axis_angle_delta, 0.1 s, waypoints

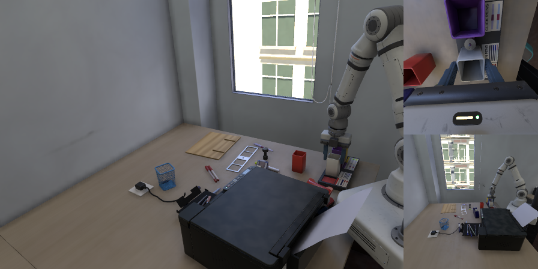R 422 7 92, 0 0 -100, -78 -63 0, 57. Base. Camera -523 786 785, 88 -19 -43, -26 -96 -9

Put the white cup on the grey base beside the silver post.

position: -0.1 0.1 0.0; rotation: -0.06 -0.68 -0.73 0.6; gripper: 6.4
base: 0.0 0.0 0.0
